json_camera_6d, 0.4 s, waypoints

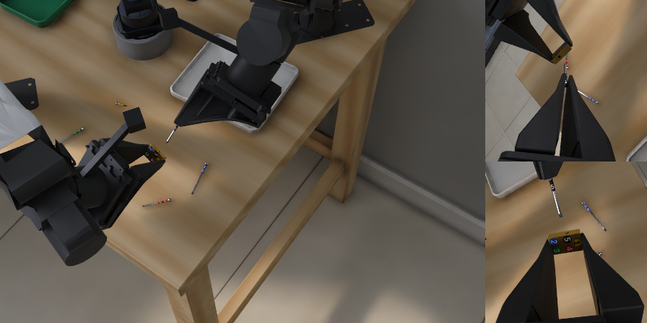R -130 -7 940, 52 -8 85, 67 66 -34, 30. L -85 -62 928, -55 75 37, 7 -40 92, 4. Camera 1676, -3 -53 -85
{"right": {"position": [-0.130, -0.007, 0.940], "rotation": [0.536, -0.747, -0.394, 0.667, 0.661, -0.345], "gripper": 0.030}, "left": {"position": [-0.085, -0.062, 0.928], "rotation": [-0.834, -0.527, -0.163, 0.072, -0.397, 0.915], "gripper": 0.004}}

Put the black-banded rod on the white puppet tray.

{"right": {"position": [-0.130, -0.007, 0.940], "rotation": [0.537, -0.747, -0.392, 0.667, 0.661, -0.345], "gripper": 0.020}, "left": {"position": [-0.080, -0.070, 0.924], "rotation": [-0.831, -0.531, -0.164, 0.070, -0.394, 0.917], "gripper": 0.000}}
